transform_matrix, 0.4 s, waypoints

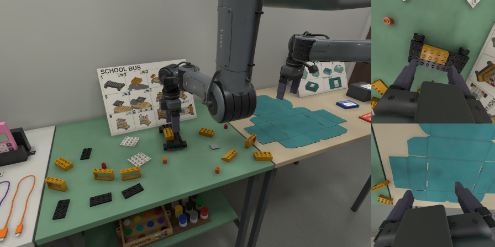R 170 -290 949, 0 0 -100, 0 -100 0, 94. L 369 184 866, 0 0 -100, 96 -28 0, 71. Base. Camera -282 600 1332, 69 -51 -51, -60 -80 0
right matrix: 1.000 0.000 -0.001 0.170 0.000 -1.000 0.001 -0.290 -0.001 -0.001 -1.000 0.949; gripper: 0.094
left matrix: 0.283 0.959 -0.001 0.369 0.959 -0.283 -0.001 0.184 -0.001 -0.001 -1.000 0.866; gripper: 0.071
base: 0.000 0.000 0.000

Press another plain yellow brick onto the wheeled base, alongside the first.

right matrix: 1.000 0.000 0.000 0.170 0.000 -1.000 0.001 -0.291 0.000 -0.001 -1.000 0.949
left matrix: 0.094 0.996 -0.002 0.358 0.996 -0.094 -0.001 0.149 -0.001 -0.002 -1.000 0.861; gripper: 0.074
